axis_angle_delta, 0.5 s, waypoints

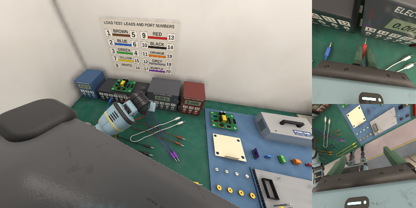R 378 -211 493, 0 0 -100, 0 -100 0, 110. L 514 297 62, 50 15 -85, 26 -96 -1, 11. Base. Head 28 47. Camera 118 36 616, 60 32 -73, 46 -89 0

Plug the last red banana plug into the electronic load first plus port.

right position: 0.0 0.1 0.0
left position: 0.9 0.0 -1.3; rotation: -0.70 -0.66 -0.27 0.3; gripper: 0.0
base: 0.0 0.0 0.0
